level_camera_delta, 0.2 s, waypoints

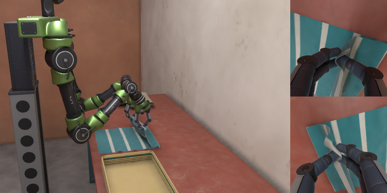R -16 621 1552, -1 100 3, -100 -1 -7, 0, tips 0 -7 145, 12 5 147, -12 3 147. L -92 655 1788, -18 98 -10, 90 21 39, 0, tips 0 6 142, 12 -4 145, -12 -5 144. Base. Camera 1539, 0 28 96, 100 0 0

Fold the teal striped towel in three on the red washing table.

R506497498500500500500t500524486i500479489m500482490 L509483504503500492500t500484491i500513493m500514494 B500500500
